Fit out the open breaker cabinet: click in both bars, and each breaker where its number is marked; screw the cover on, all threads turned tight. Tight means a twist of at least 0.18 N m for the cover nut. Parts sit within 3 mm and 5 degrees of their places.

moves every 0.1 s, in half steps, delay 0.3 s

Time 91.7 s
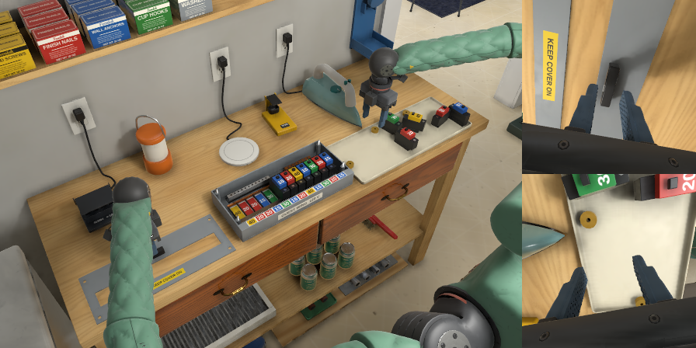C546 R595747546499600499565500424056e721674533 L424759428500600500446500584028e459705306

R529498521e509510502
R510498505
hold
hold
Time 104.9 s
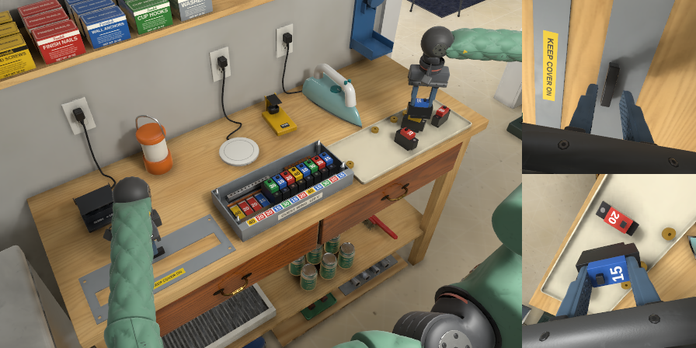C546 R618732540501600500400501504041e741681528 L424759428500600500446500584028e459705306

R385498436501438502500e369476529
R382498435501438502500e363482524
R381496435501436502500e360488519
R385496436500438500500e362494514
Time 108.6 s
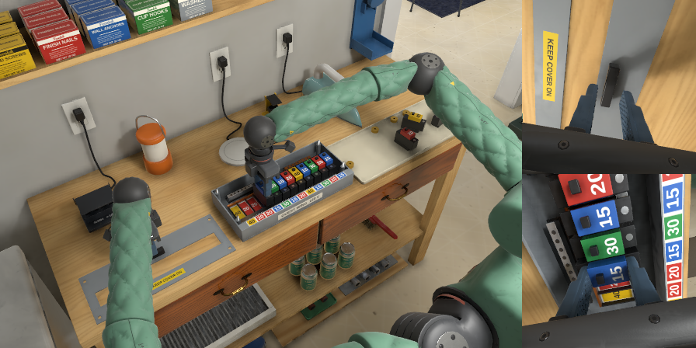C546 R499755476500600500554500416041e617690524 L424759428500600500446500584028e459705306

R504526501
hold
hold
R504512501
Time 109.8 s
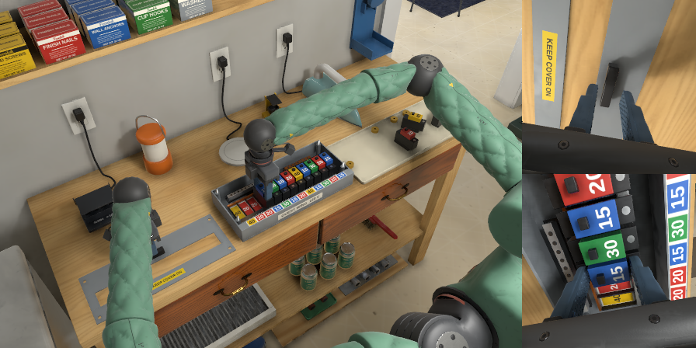C546 R499756476500600500554500416049e617690524 L424759428500600500446500584028e459705306

R573440535e560476526
R603462551e587486541
R617486557500498500500e600502548
R625500561e609512549
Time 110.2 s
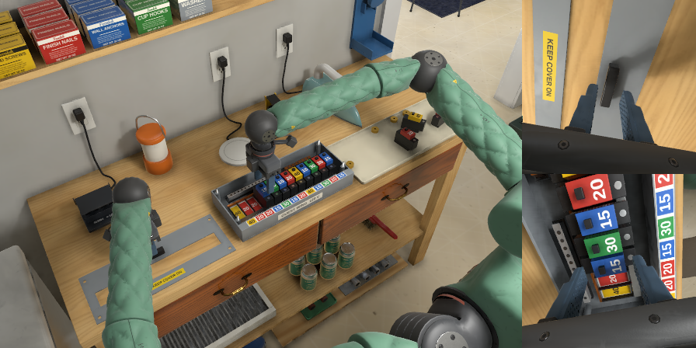C546 R504746478500600500554500416056e625684527 L424759428500600500446500584028e459705306

R625500561500498500500e613514544
R627500560e618516538
R624500559499498498500e616518532
R625498561e619520527
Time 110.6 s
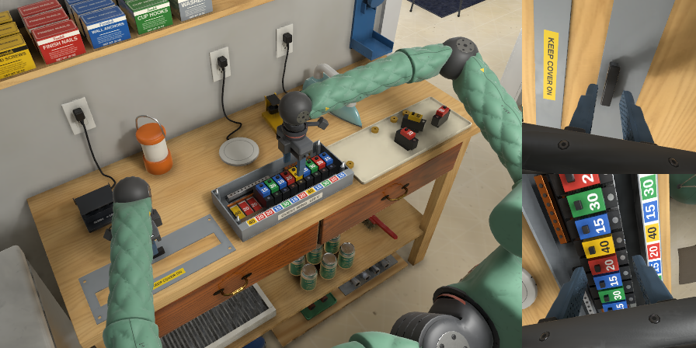C546 R529743490500600500555500417056e651684537 L424759428500600500446500584028e459705306

R625500563499498498500e621524520
R625504561e621528514
R627506562500498500500e628532508
R625506561500496500500e625530500
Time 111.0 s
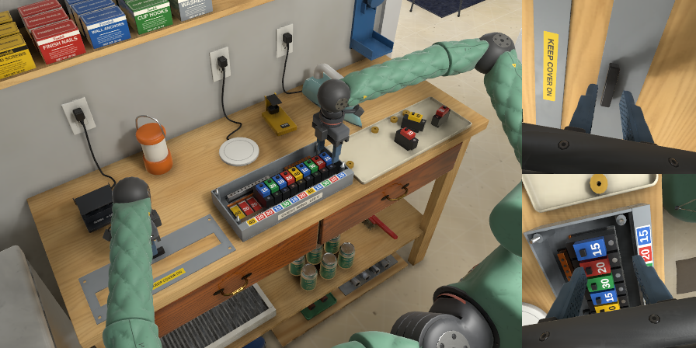C546 R554744503500600500556500417056e679687543 L424759428500600500446500584028e459705306

R625506561e621532493
R622504560e619534487
R623506562499498498500e620536481
R625508561e620540475
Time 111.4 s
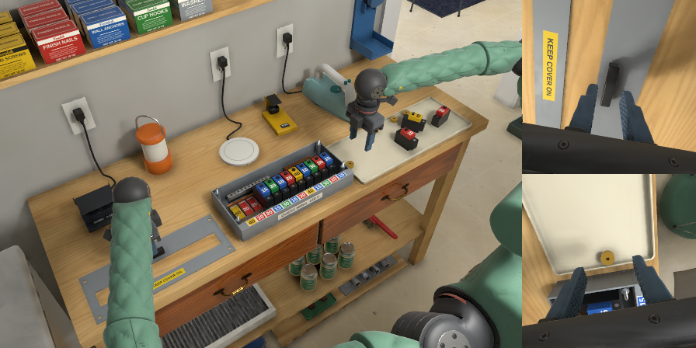C546 R581745517499600500558500419056e709693543 L424759428500600500446500584028e459705306

R615506556e604534471
R593504545
R565500531502498499500
R534500515
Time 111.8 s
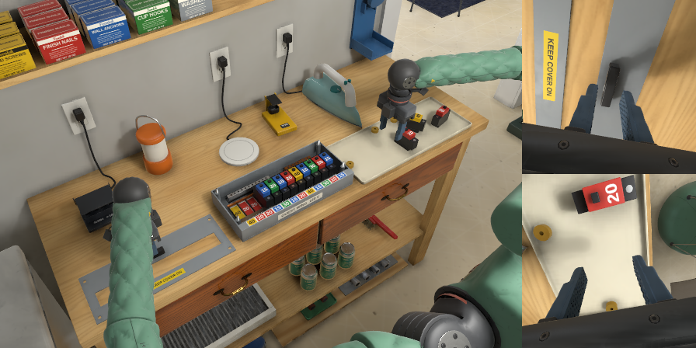C546 R607747530500600500559500419056e736700537 L424759428500600500446500584028e459705306

hold
hold
hold
hold
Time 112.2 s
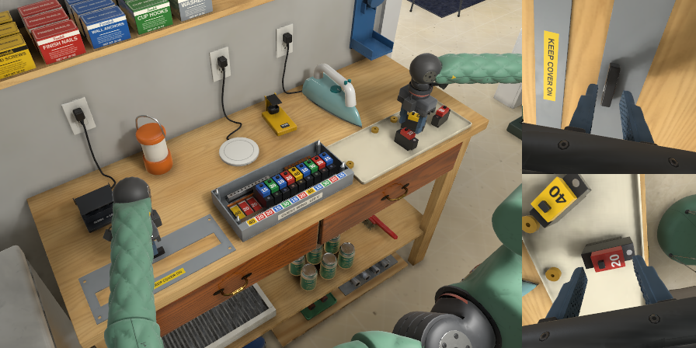C546 R618748536500600500560500420056e744703534 L424759428500600500446500584028e459705306

hold
hold
hold
hold
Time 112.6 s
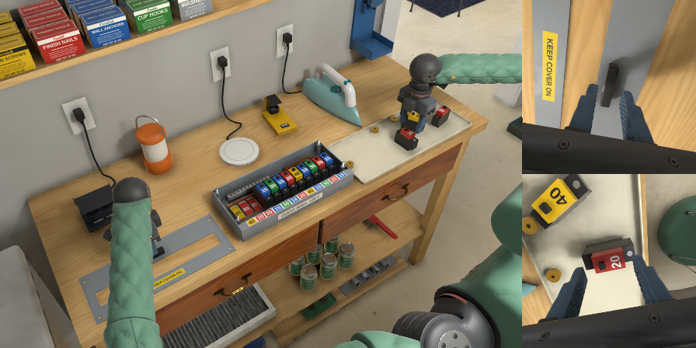C546 R618748536500600500560500420056e744703534 L424759428500600500446500584028e459705306

R499518498
R499538498
R500542500
R502532499498500501476
R504518499
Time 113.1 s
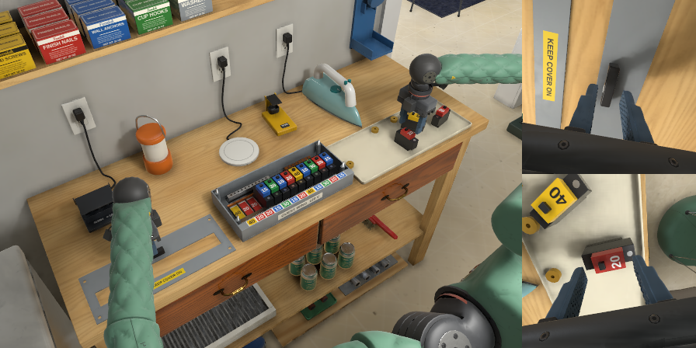C546 R617750536500600500560500420056e744705534 L424759428500600500446500584028e459705306

hold
hold
R502494499
R502474499
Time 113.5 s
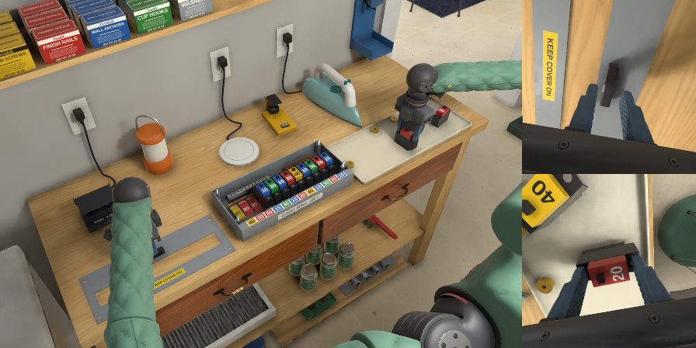C546 R617756536500600500560500420041e744707535 L424759428500600500446500584028e459705306

R502446499e488478502
R501416498e487466500
R496398495e482462501
R470404482e453458512
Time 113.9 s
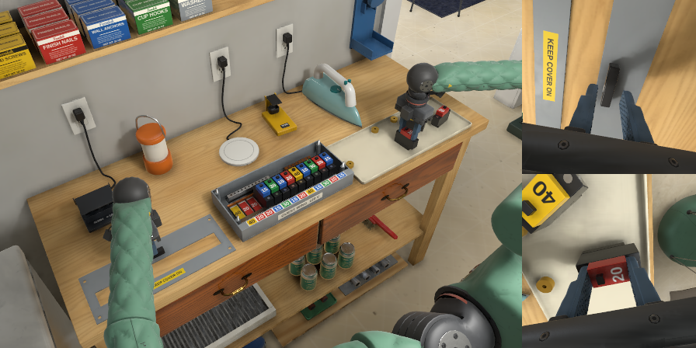C546 R617753536500600499560500420041e744705534 L424759428500600500446500584028e459705306

R438428466e421452521
R409462452e396454529
R394486446500502500500e379462530
R389496441e374468527
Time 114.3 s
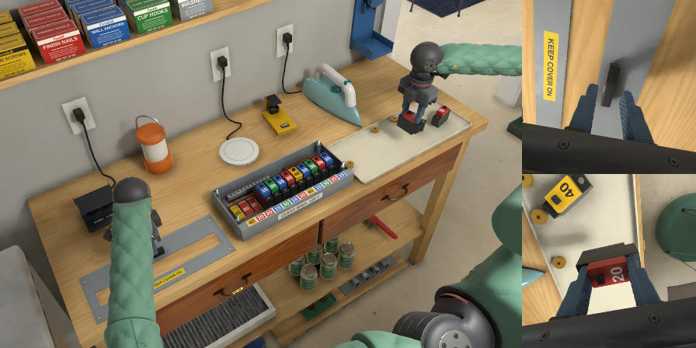C546 R613734533500600499560500420041e736695536 L424759428500600500446500584028e459705306

R391498441501502502500e375470521
R391498441501502502500e369474516
R393496442501502502500e372480511
R389498441e366480505
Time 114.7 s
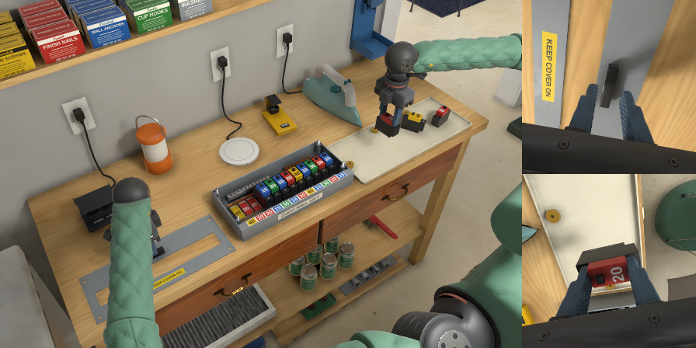C546 R590732522501600500559499419041e711687541 L424759428500600500446500584028e459705306

R388498439501502502500e366480498
R391498441e366484492
R391496441500502500500e366488486
R391496443e367492479
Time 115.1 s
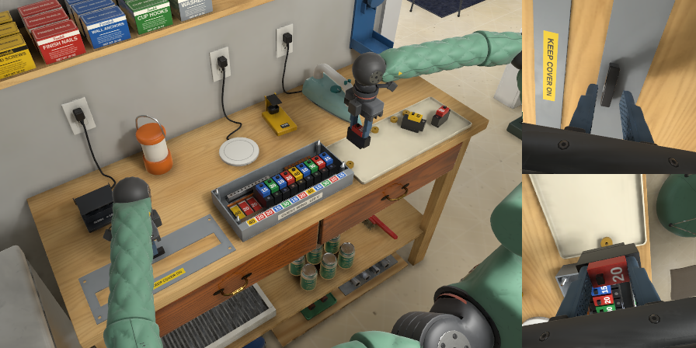C546 R566732509500600500558500418041e685681541 L424759428500600500446500584028e459705306

R391496443501502502500e369494474
R389496441e369496468
R389496443501502502500e372500461
R391496443e372504455
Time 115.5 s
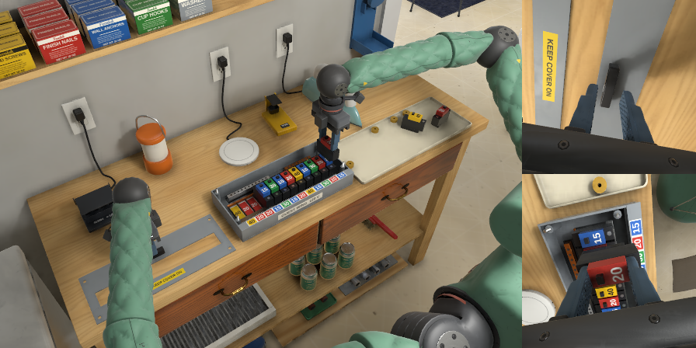C546 R541732496501600500557499418041e658677537 L424759428500600500446500584028e459705306

R391496443501502502500e377506451
R389496441e377508445
R396500445501502502500e382512441
R411522453
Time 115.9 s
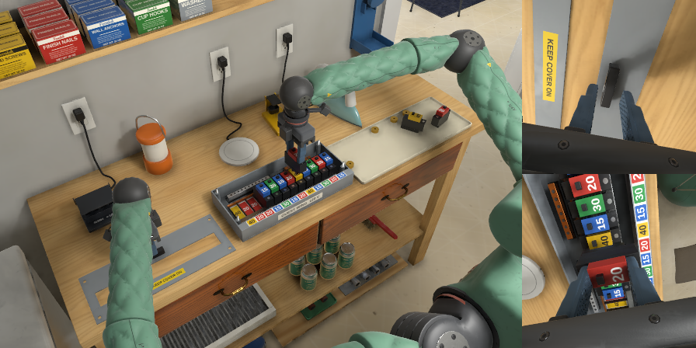C546 R517732484501600500555499417041e633676527 L424759428500600500446500584028e459705306

R436546467
R468568484
R493576498
R505566503
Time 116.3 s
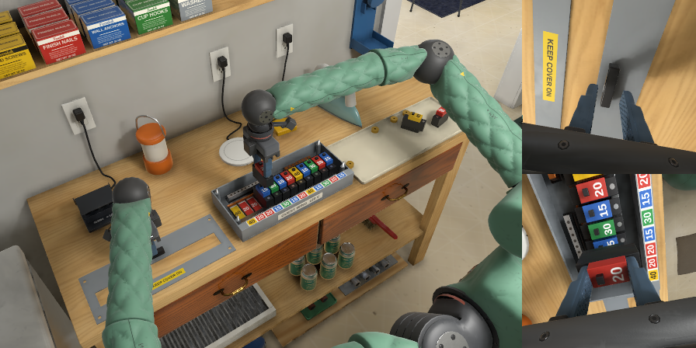C546 R496736473501600500554500416041e613679517 L424759428500600500446500584028e459705306

R506548500
R504524499
R502506499
hold
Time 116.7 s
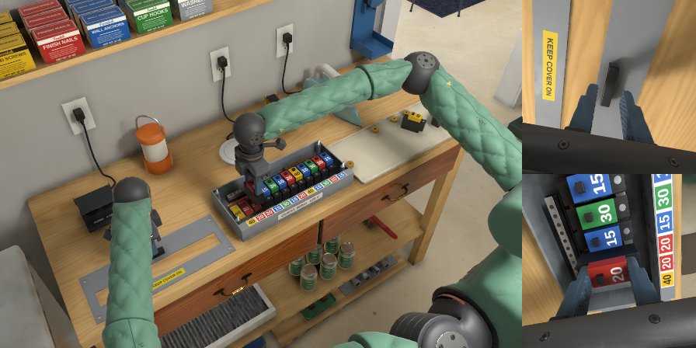C546 R493751471500600500554500416041e611686519 L424759428500600500446500584028e459705306

hold
hold
hold
R504496501
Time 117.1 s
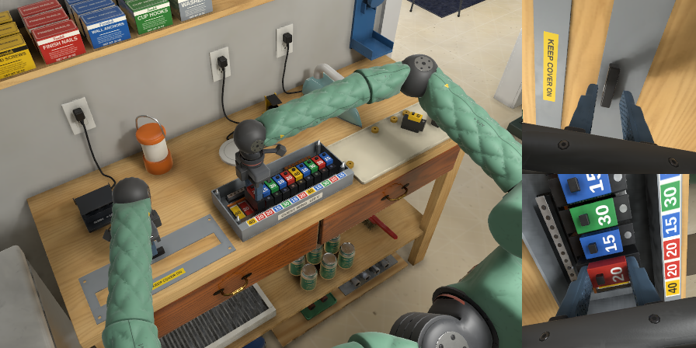C546 R493753471500600500555500416041e611687519 L424759428500600500446500584028e459705306

hold
hold
hold
R504498499
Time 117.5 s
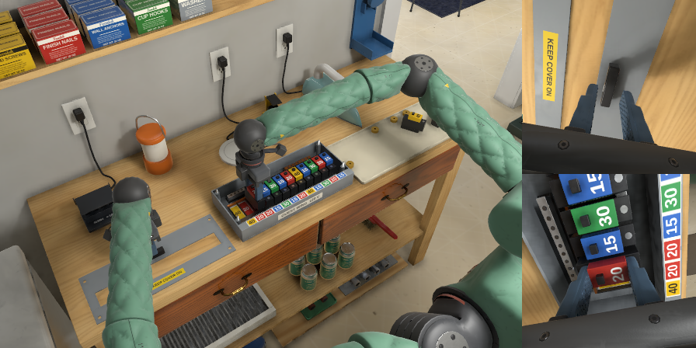C546 R493753472500600500554500416041e611687519 L424759428500600500446500584028e459705306

R504502499
R502508499
R502516499
R504520499
R504518499
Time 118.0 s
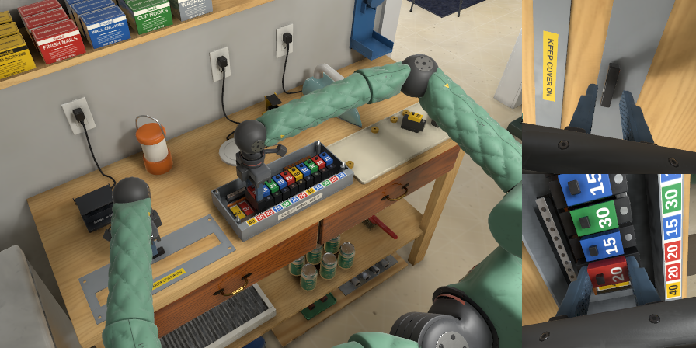C546 R493754472500600500554500416041e611688519 L424759428500600500446500584028e459705306

R504518499
R504524499
R504526499
hold
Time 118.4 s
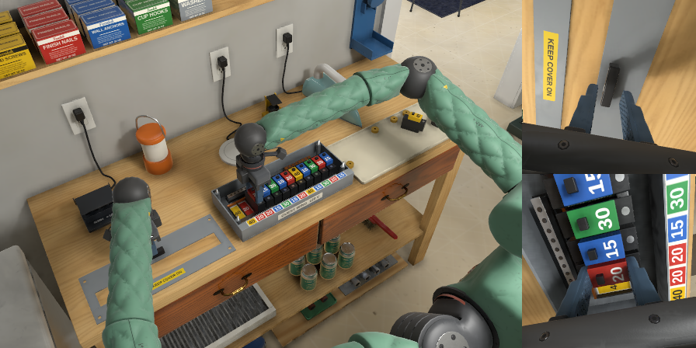C546 R493756472500600500554500416041e610689520 L424759428500600500446500584028e459705306

hold
hold
R504512499e490506495
R504500499500500500510e489500493
R504498499500500500508e493506496
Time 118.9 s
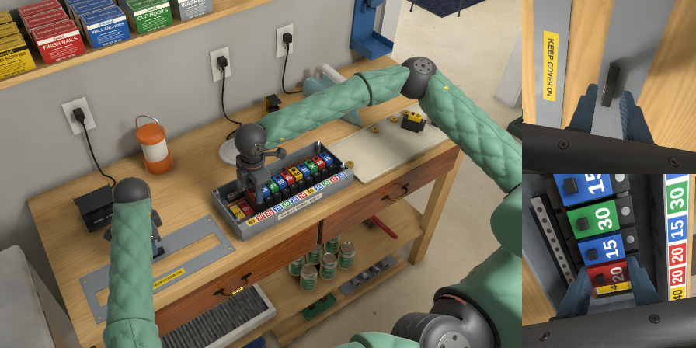C546 R493756472500600500554500416041e610689519 L424759428500600500446500584028e459705306

hold
hold
R505494496
R504472499
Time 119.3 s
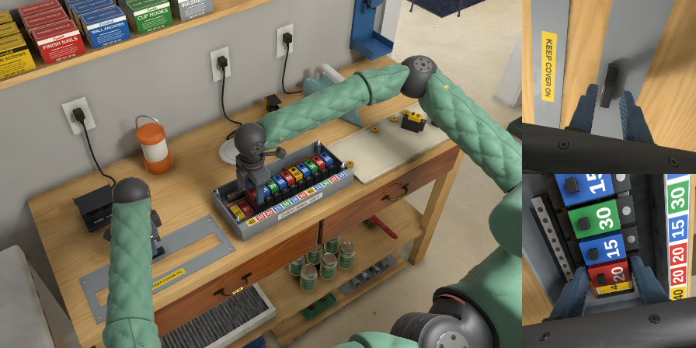C546 R493756472500600500554500416049e611688519 L424759428500600500446500584028e459705306

R509448502500502500507
R534436517500508500500
R567440536500516500500
R598460554500522500500
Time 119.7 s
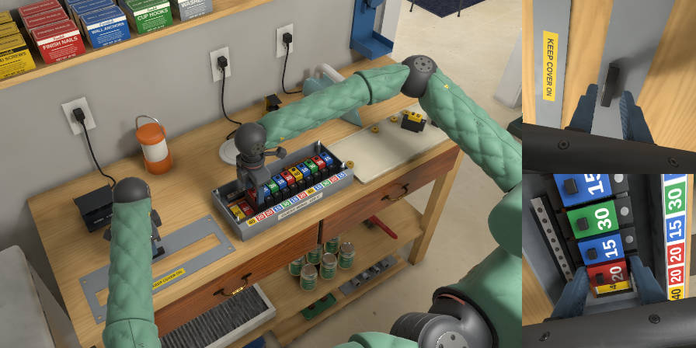C546 R493753472500600500554500416049e612685519 L424759428500600500446500584028e459705306

R613484564500526500500e598490550
R615498564500528500500e602496547
R615500564500528500500e605500544
R615498564500528500500e606504539
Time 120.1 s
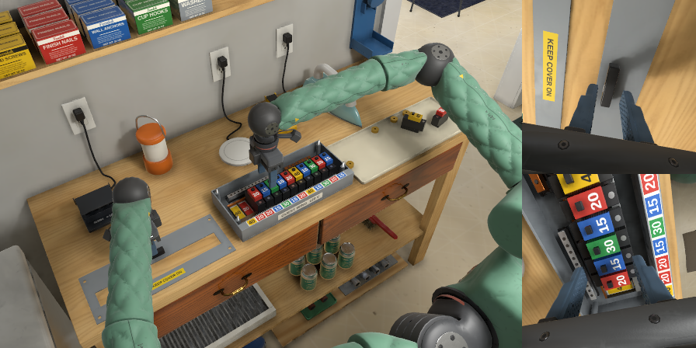C546 R509743480500600500543500410056e631680528 L424759428500600500446500584028e459705306

R620496567499530498500e613504535
R618500565499528498500e609506528
R618500565500528500500e611510523
R615498564500528500500e612512519
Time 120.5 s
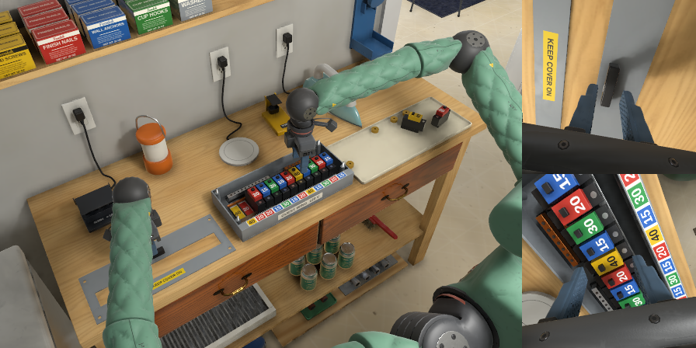C546 R533743494499600500523500403056e657678537 L424759428500600500446500584028e459705306

R618498565499528498500e615516514
R618498565499528498500e613518508
R619500565499528498500e616520503
R618502565500528500500e614522497
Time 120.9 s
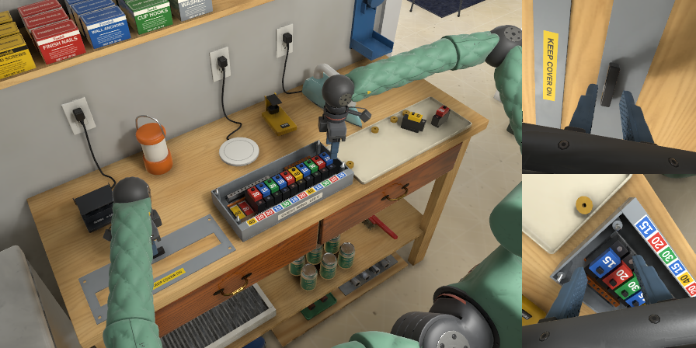C546 R557744509499600500502500400056e684680541 L424759428500600500446500584028e459705306

R618502565500528500500e612528492
R618502565499528498500e609532488
R615502564499528498500e604532484
R615504564502528499500e604534479
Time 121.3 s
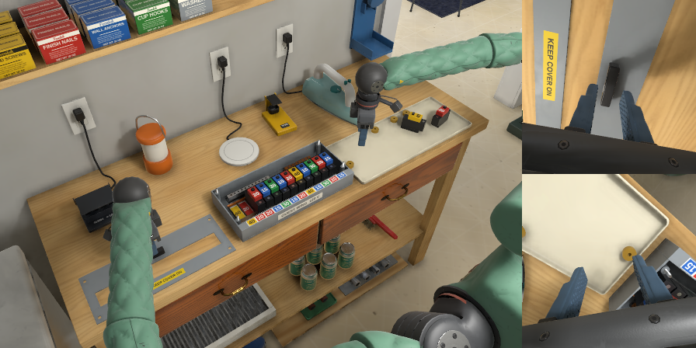C546 R582744523499600500481500402056e712684539 L424759428500600500446500584028e459705306

R618506565502528499500e601538474
R618502567500528500500e600542470
R615502564500526500500e590538467
R618504565499528498500e585538464
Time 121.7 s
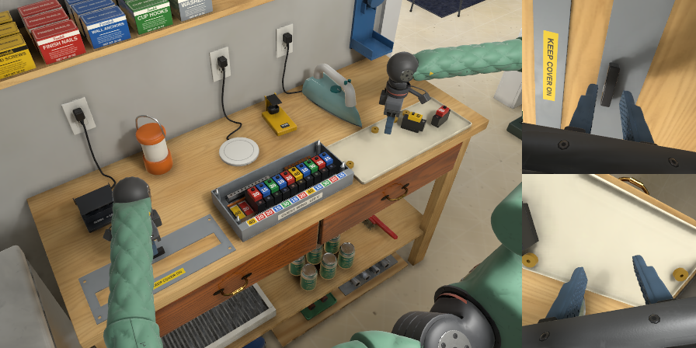C546 R607745537500600500461500408056e737691534 L424759428500600500446500584028e459705306

R615504564499528498500e579540464
R613504564500528500500
R607504558502526499500
R587502547501520498500
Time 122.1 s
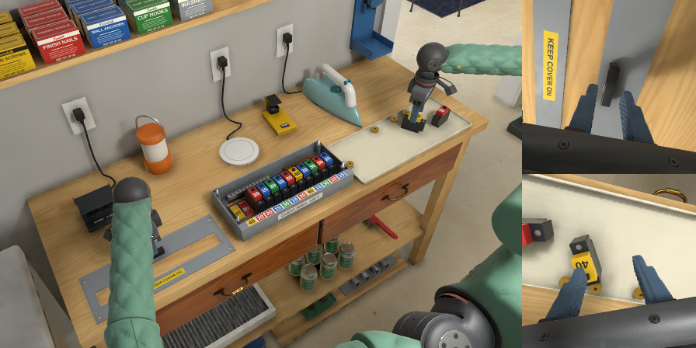C546 R631746551500600499443499418056e758701525 L424759428500600500446500584028e459706306

R560500534501514498500
R530500516
R511498503500502500500
R499496498
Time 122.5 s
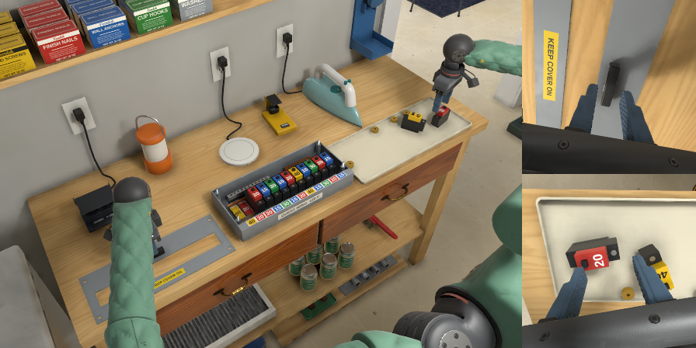C546 R651747563500600500430500429056e770709519 L424759428500600500446500584028e459705306

hold
hold
hold
R501498498
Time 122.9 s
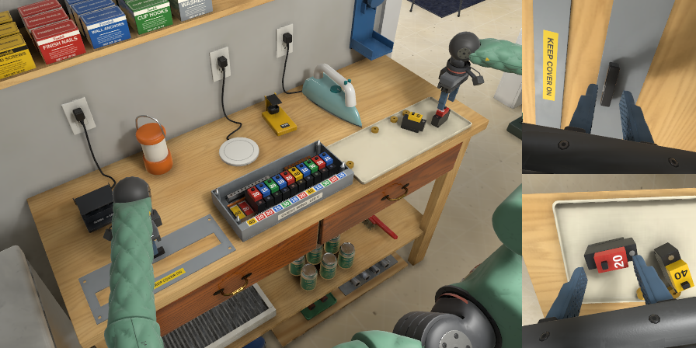C546 R654748564500600500428500430056e771709518 L424759428500600500446500584028e459705306

R499498496
hold
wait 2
R500518500
R499538498e492500507
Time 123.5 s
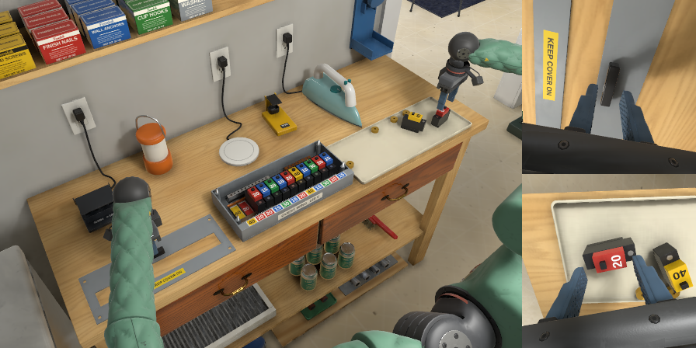C546 R653748564500600500428500430056e771709518 L424759428500600500446500584028e459705306

R499542498
R499530498500500500476
R501518498
hold
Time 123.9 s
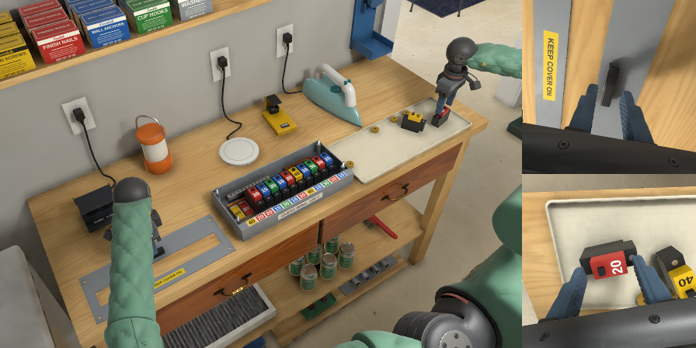C546 R653754564500600500428500430056e771710518 L424759428500600500446500584028e459705306

hold
hold
R502498499
R502494499
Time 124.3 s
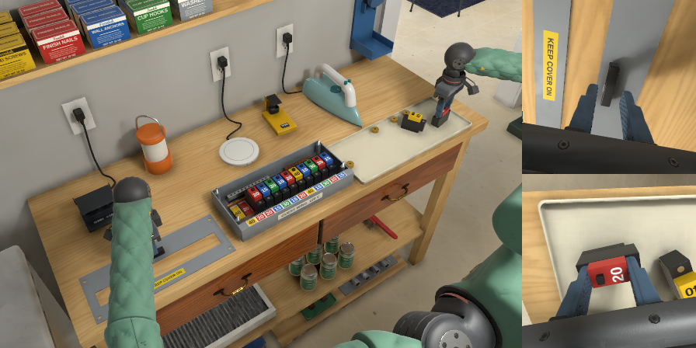C546 R653756564500600500428500430041e771711518 L424759428500600500446500584028e459705306

R502474499
R502446499
R501416498
R496398493e481462508
R467406479500492500500
R432426460500484500500
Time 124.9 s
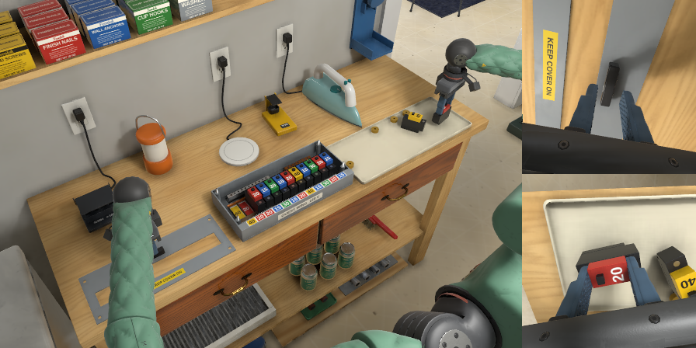C546 R653749564500600500428500430041e770709518 L424759428500600500446500584028e459705306

R402460444500476500500
R389486435500474500500e414448542
R383496430500472500500e406448543
R385496430501472502500e399450540
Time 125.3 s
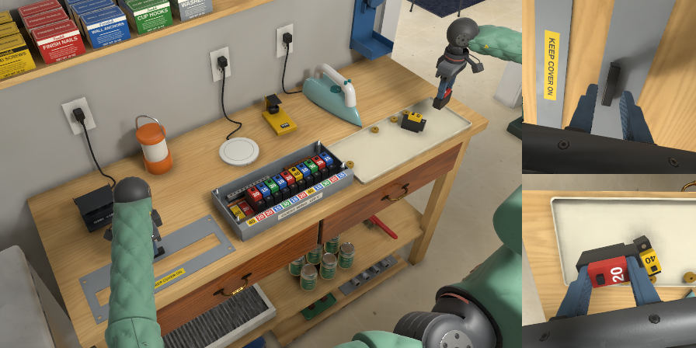C546 R643732558500600500434500425041e760699523 L424759428500600500446500584028e459705306

R385498430501472502500e393456540
R385496430501472502500e386460538
R384498432499472502500e381464535
R386498434498474501500e378466530
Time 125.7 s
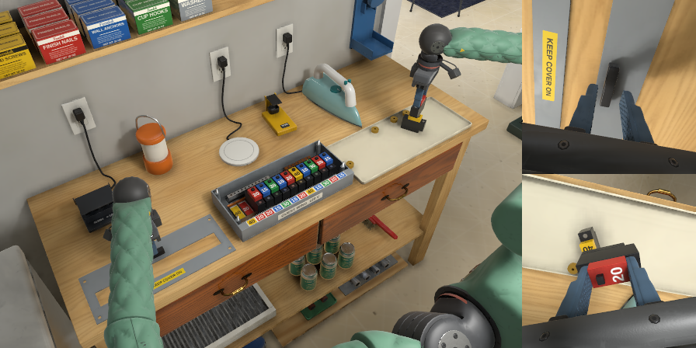C546 R618732544500600500451500413041e741688531 L424759428500600500446500584028e459705306

R386496432500472500500e370470526
R388498433501472502500e370476520
R384496432501472502500e365478515
R388496433501474502500e367480508
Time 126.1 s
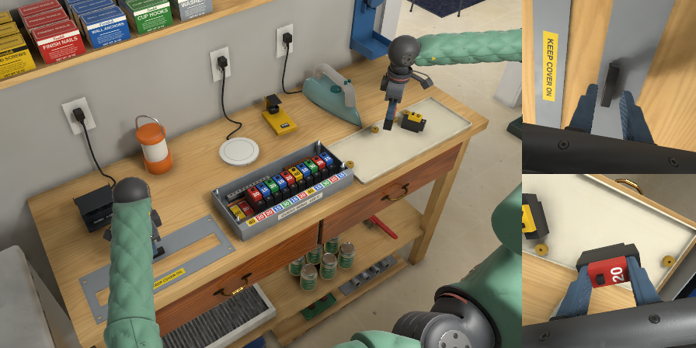C546 R593732529501600500469500405041e716680537 L424759428500600500446500584028e459705306

R388498431499472502500e363486503
R386496432499472502500e360490498
R388496433500474500500e360496494
R389498435500474500500e361500487
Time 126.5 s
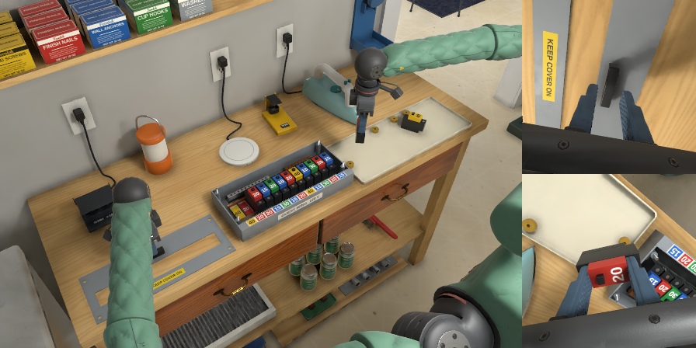C546 R568732515500600500490500401041e689675538 L424759428500600500446500584028e459705306

R386496432501472502500e360502479
R388496433501472502500e365506474
R386496434501472502500e363510466
R386496434501472502500e367512460
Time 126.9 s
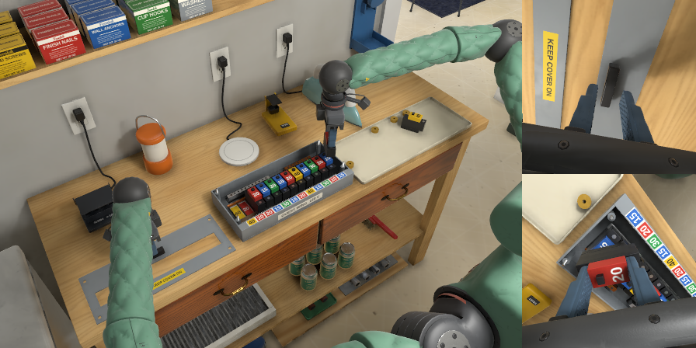C546 R543732500501600500510500401041e661673535 L424759428500600500446500584028e459705306

R386496432501472502500e365516453
R389496435501474502500e370520449
R389496435501474502500e370524443
R389500435501472502500e374526435
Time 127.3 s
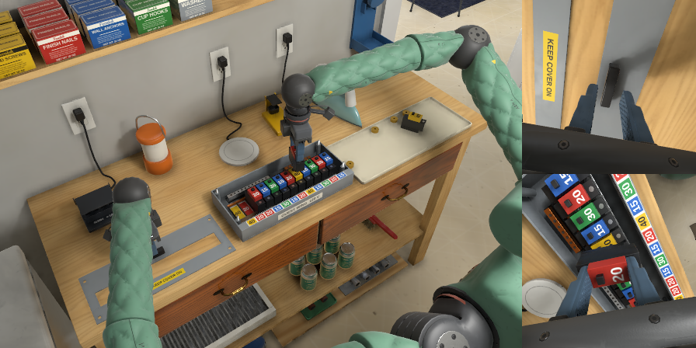C546 R518732486501600500531500405041e634673527 L424759428500600500446500584028e459705306

R409522446501476502500e394534444
R432546460500484500500
R467566481500492500500
R495576497
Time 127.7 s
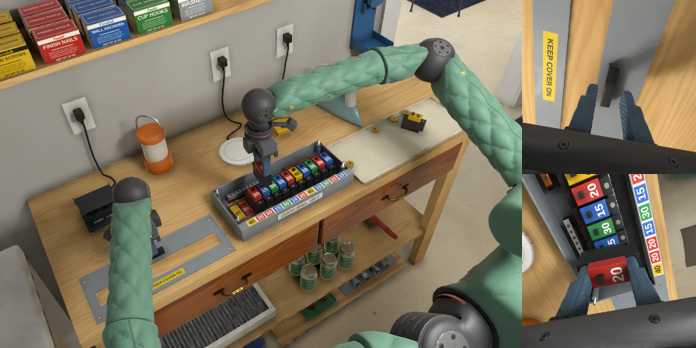C546 R494733471500600500549500413041e611677515 L424759428500600500446500584028e459705306

R505568503
R505548503
R504526499
hold
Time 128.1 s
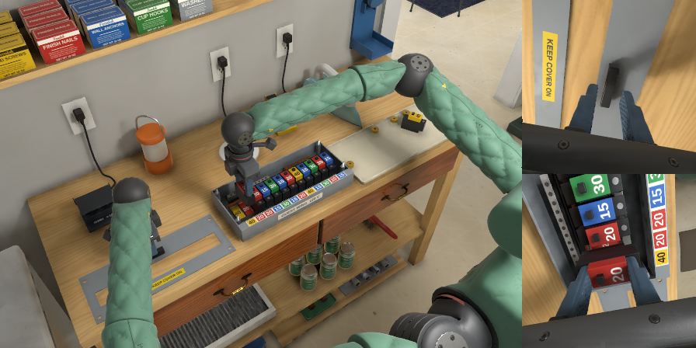C546 R487748468501600500554500416041e605685514 L424759428500600500446500584028e459705306

hold
hold
hold
hold
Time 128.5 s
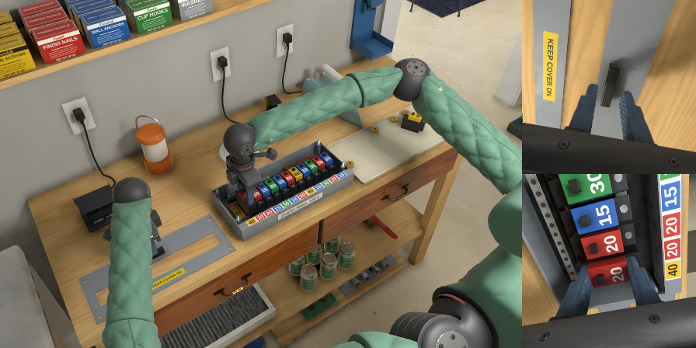C546 R487753467501600500554500416041e605687514 L424759428500600500446500584028e459705306

hold
R504496501
hold
hold
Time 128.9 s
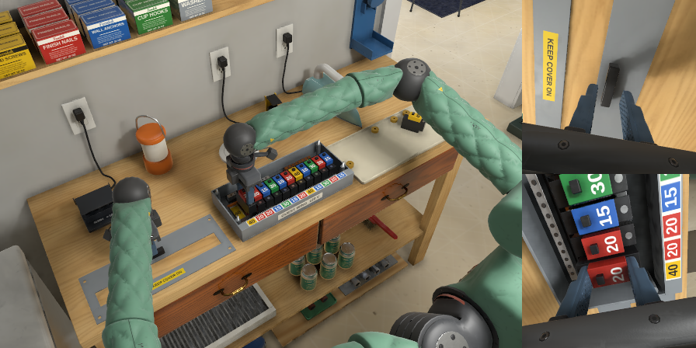C546 R487753468501600500554500416041e605687515 L424759428500600500446500584028e459705306

hold
R504498499501498502500
R504502499
R504510499
R504516499
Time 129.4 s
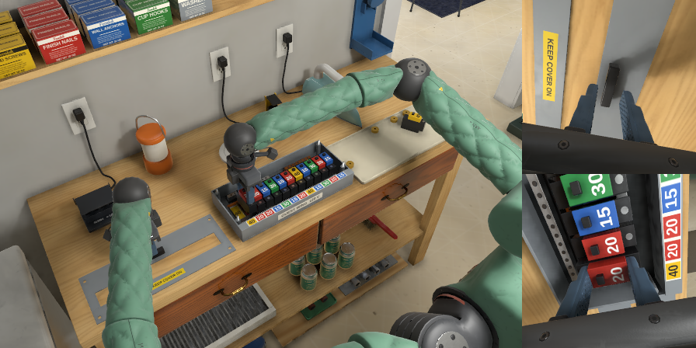C546 R487753468500600500554500416041e605687515 L424759428500600500446500584028e459705306

R502518499
R502520499
R504520501500500500500
R504524501
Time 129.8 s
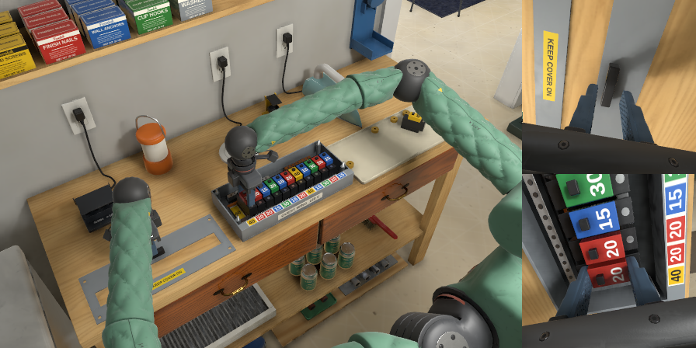C546 R487756468500600500555500416041e605689515 L424759428500600500446500584028e459705306

R504526501
hold
hold
hold
